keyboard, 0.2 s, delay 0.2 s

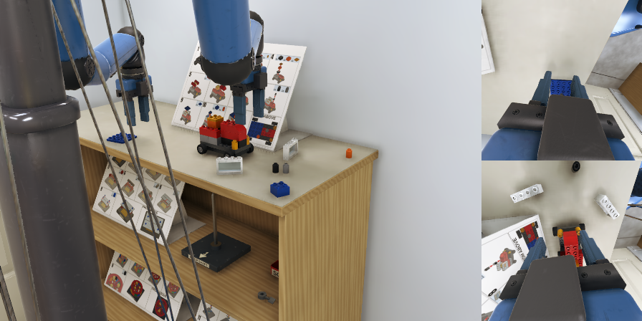R 14 345 1203, 0 100 0, -60 0 -80, 69. L -308 387 1346, 0 100 0, -61 0 -79, 40. Base. Camera 458, -1 36 93, 100 3 0

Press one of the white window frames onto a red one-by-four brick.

R> d36 f14 w1 q2 z11
